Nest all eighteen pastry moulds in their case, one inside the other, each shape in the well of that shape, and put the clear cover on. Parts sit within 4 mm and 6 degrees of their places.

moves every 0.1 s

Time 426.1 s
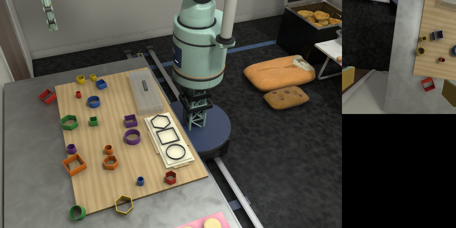C543 R378661567500600500533500406176e463500596

hold
B500501500
B500505500
B500510500
B500515500
B500520500
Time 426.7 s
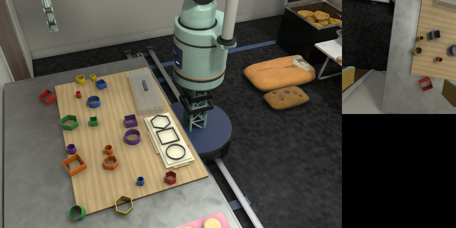C543 R379661564500600500533500406176e465500593

B500525500
B500530500
B500534500
B500539500
B500543500
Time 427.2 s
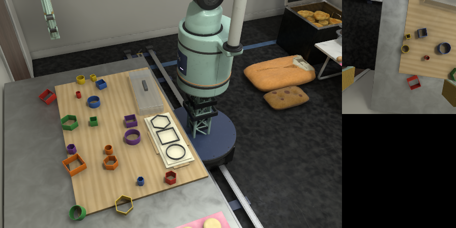C543 R384661549500600500533500406176e470500578

B500547500
B500551500
B500554500
B500558500
B500561500
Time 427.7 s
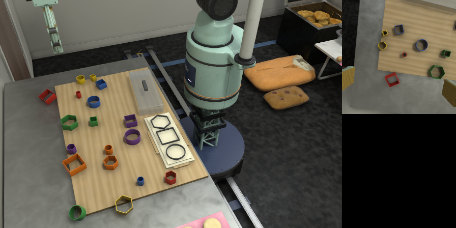C543 R393661523500600500533500406176e479500552

B500564500
B499566500
B499568500
B500569500
B501571500
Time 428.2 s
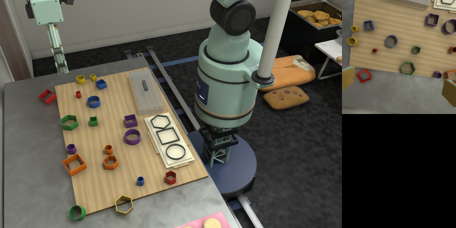C543 R405661490500600500533500406176e491500519

B500573500
B499573500
B500574500
B500573500
B500574500
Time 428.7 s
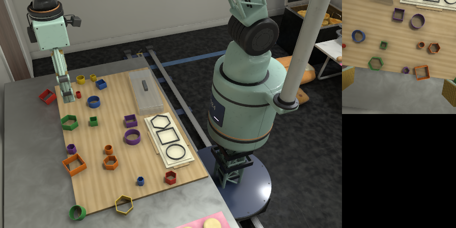C543 R417661454500600500533500406176e503500483

B500573501
B500572500
B500570500
B500569500
B500567500
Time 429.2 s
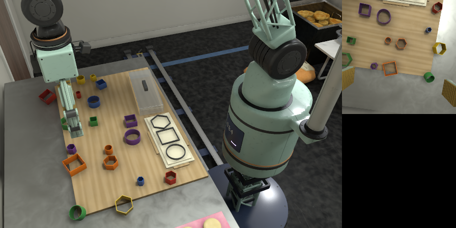C543 R430661419500600500533500406176e516500448

B500565500
B500562500
B500559500
B500556500
B500552500
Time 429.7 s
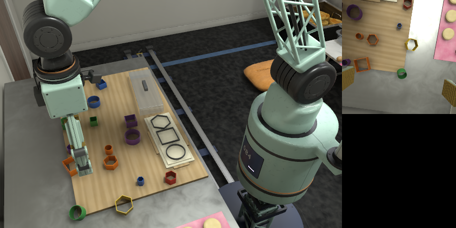C543 R441661389500600500533500406176e526500417

B500548500
B500544500
B500541500
B500536500
B500531500
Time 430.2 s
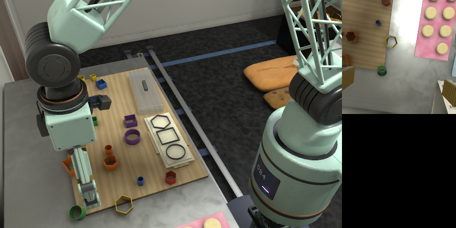C543 R448661367500600500533500406176e534500396

B500527500
B500522500
B500517500
B500512500
B500507500
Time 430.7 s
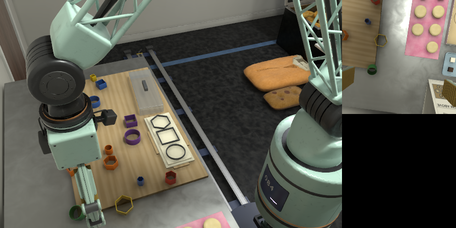C543 R452661357500600500533500406176e537500386

hold
hold
R503500506500503500460
R506500513500507500460
R511499525500512500460
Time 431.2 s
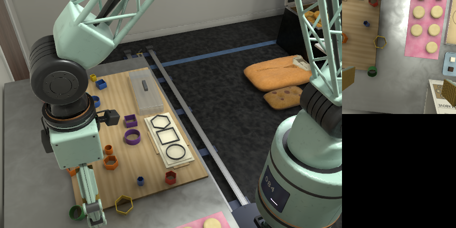C543 R453661359500600500529500404170e539499387

R515499533500517500460
R517498537500519500460
R518498538500519500460
R517499538501519499460
R517498538501519499460
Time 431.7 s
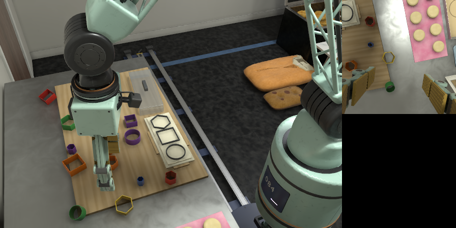C543 R462660377499600499496499400098e547494396

R517499537501519499460
R517499538501519499460
R517499538502519499466
R517498538502519499500
R518498537502519499500
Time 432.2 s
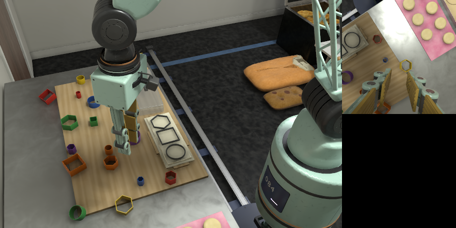C543 R472659397499600499461498408036e555491405

R517499536502519499500
R514499532502517499500
R512499526502513499500
R508500518502509499500
R505500511502506499500
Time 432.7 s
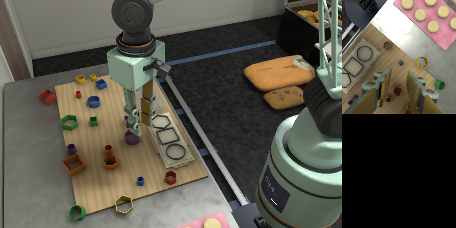C543 R479659411499600499438499422036e561488411

R502500505
hold
hold
R500500500
hold
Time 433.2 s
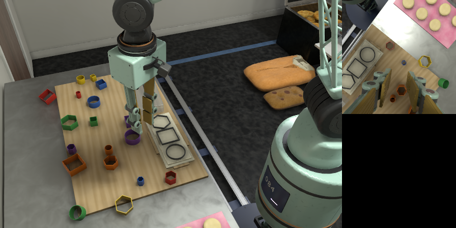C543 R480659413500600500436500423036e561488411

R500504500e501504500
R500511500e501510500
R500519500e500518500
R500524500e499522500
R500528500e497524500
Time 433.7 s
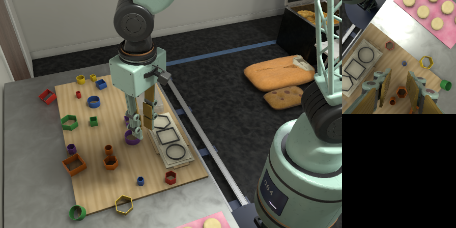C543 R480666413500600500436500423036e560495411

R500527500e497523500
R500524500e500522500
R500522500e501522500
R500521500e502522500
R500522500e501522500
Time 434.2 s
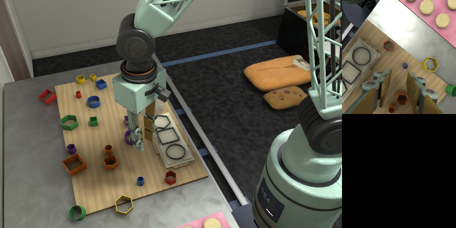C543 R480679413500600500436500423036e559507411

R500521500e501521500
R500521500e501521500
R500518500e504520500
R500512500e506517500
R500505500
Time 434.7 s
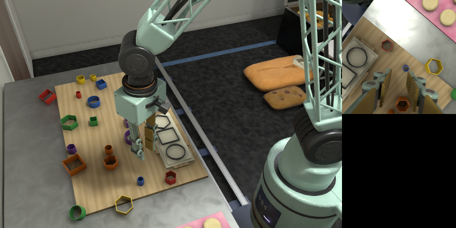C543 R480689413500600500436500423036e561518411

hold
hold
hold
hold
R498508498500503500500
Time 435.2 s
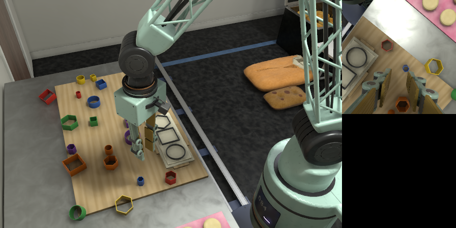C543 R480689413500600500436500423036e561518411

R495517495500507500500
R492530492500512500500
R491537491500515501500
R491538492500515501500
R494533494499512501500
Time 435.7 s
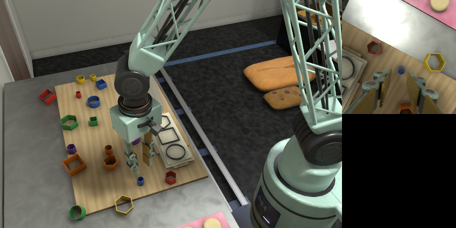C543 R476704409501600501421501438036e546524410

R496523497499507501500
R499515499
R500506500
R500502500500500501500
R500500500
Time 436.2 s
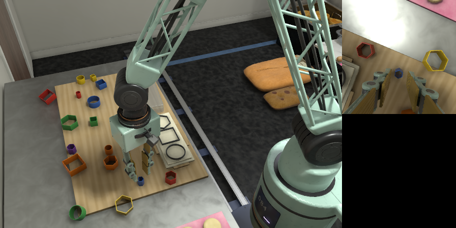C543 R475711409500600500417500444036e539527409

hold
R500502500
R500506500
R500512500
R500519500
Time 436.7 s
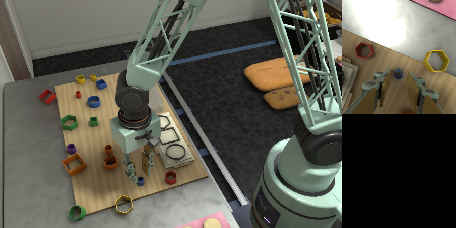C543 R475714409500600500417500444036e537528409

R499522500
R500518500
R500511500500499501500
hold
R500502500
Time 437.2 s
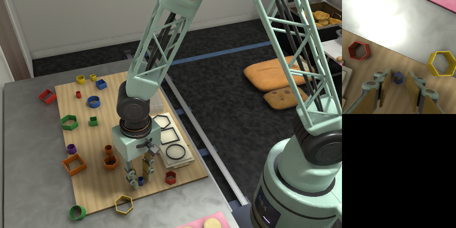C543 R475721409500600500418500443036e530532409

hold
R500500500500500500476
hold
hold
hold
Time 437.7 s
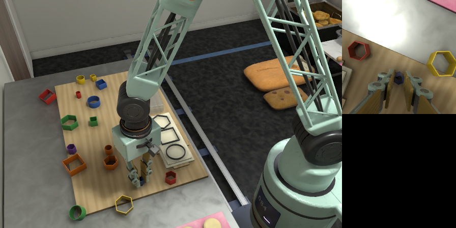C543 R475721409499600500418500443020e530532409

hold
hold
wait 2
R500492500
R501482502500501500500
R503472513500503500500
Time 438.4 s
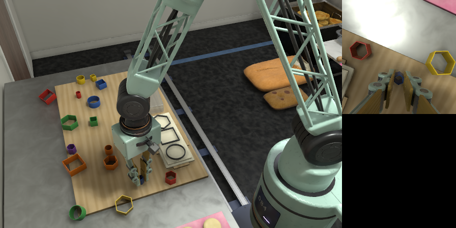C543 R475718409499600500418499443019e534530409

R505469527500504500500
R508476541500505499500
R510487549500506499500
R510496554501506499500
R511498554502506499500
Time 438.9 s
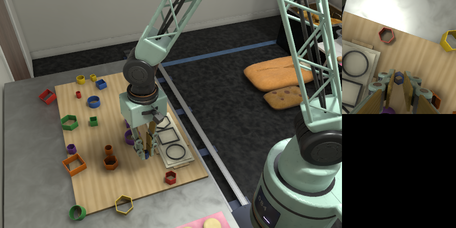C543 R480707429499600497413498451019e546524421

R511500554503506499500
R511501554503505499500
R511501554503505499500
R511501554503506499500
R511501553503506499500
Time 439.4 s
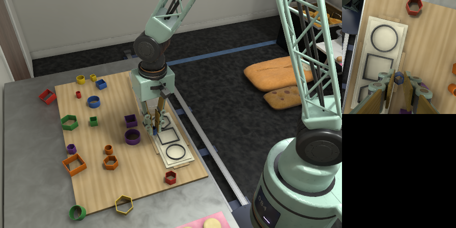C543 R487707457499600498408498460019e549525435

R510502552503505499500
R509503545503504499500
R508504536503504499500
R505505524
R503505515
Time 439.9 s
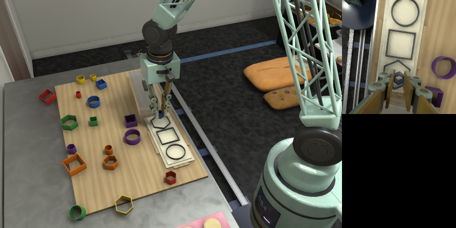C543 R492709478499600498406498467019e550526446

hold
hold
hold
hold
R499504500
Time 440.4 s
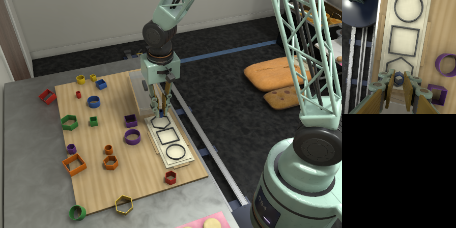C543 R492709479500600500406500466019e550527446

R499507500
R499511500
R500513500
R500515500
R501514500
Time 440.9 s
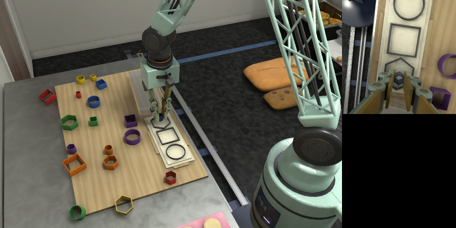C543 R492715479500600500406500466019e545529449

R500511500
R500507500
hold
hold
R500500500
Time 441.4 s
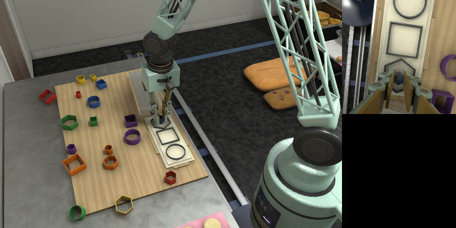C543 R492718479500600500406500466019e543531450

hold
hold
hold
R500500500500500500510
hold
hold
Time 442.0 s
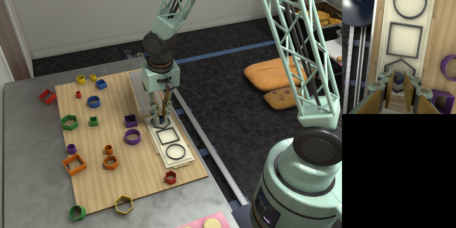C543 R492718479500600500406500466026e543531450

hold
hold
hold
R499497500
R499490500
R494483497500500500514
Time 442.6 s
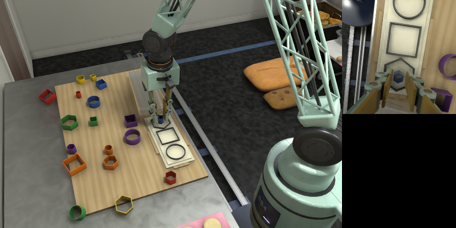C543 R492715479499600500406500466030e544530449

R480480490500498500500
R464483483500497499500
R454490479500496499500
R450496477499495500500
R449500476499495501500
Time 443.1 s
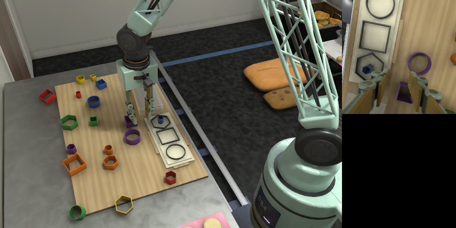C543 R471709470501600501408501460044e539531442

R449501477499495501500
R449501476499495501500
R449501476499495501500
R449501476499495502500
R448501477499495502500
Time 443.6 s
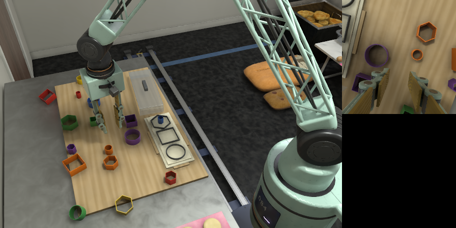C543 R444709459502600501412502453044e523539436

R448501477499495502500
R448501476499495502500
R449502477499495502500
R453503478499495502500
R459504481499496503500
